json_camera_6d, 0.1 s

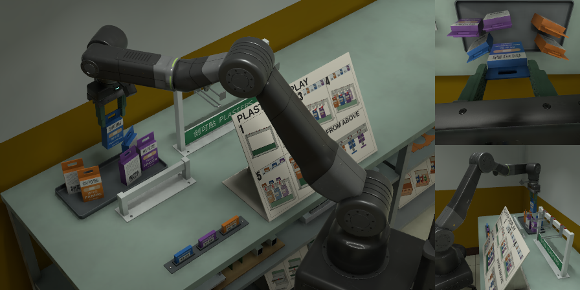R -272 -74 1793, -7 72 69, -70 46 -55, 55. Base. Camera 1363, -2 -74 -67
{"arm": {"position": [-0.272, -0.074, 1.793], "rotation": [0.713, 0.518, -0.473, -0.698, 0.458, -0.550], "gripper": 0.055}, "base": [0.000, 0.000, 0.000]}

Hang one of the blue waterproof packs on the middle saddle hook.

{"arm": {"position": [-0.226, -0.087, 1.771], "rotation": [0.713, 0.503, -0.489, -0.699, 0.449, -0.557], "gripper": 0.048}, "base": [0.000, 0.000, 0.000]}
